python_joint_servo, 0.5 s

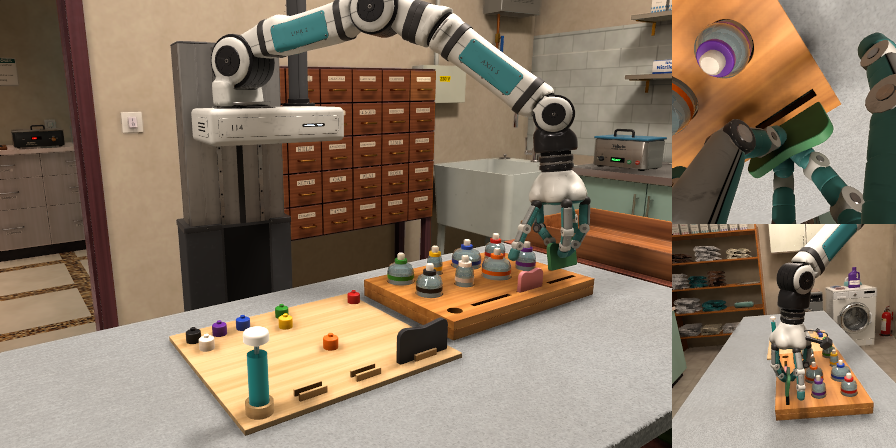R joints -38 69 58 -6 46 36, 641 435 94, 15 1 -99, 98 11 15, 4, tips 0 -11 146, 90 -29 145, 6 8 146, -6 8 146, -94 -31 143. Torso joints 857. Base. Camera 1358 -375 382, -88 42 -23, 43 90 -1
arm.servo_j([-0.669, 1.203, 1.006, -0.112, 0.808, 0.627])
arm.gripper.move(0.004)
arm.move_thumb(0.000, -0.011, 0.146)
arm.move_index(0.090, -0.029, 0.145)
arm.move_middle(0.006, 0.008, 0.146)
arm.move_ring(-0.006, 0.008, 0.146)
arm.move_little(-0.094, -0.031, 0.143)
torso.move(0.857)
base.move(0.000, 0.000, 0.000)

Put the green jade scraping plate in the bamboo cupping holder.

arm.servo_j([-0.656, 1.279, 0.924, -0.065, 0.839, 0.576])
arm.gripper.move(0.005)
arm.move_thumb(0.000, 0.011, 0.131)
arm.move_middle(-0.006, -0.008, 0.132)
arm.move_ring(0.006, -0.008, 0.133)
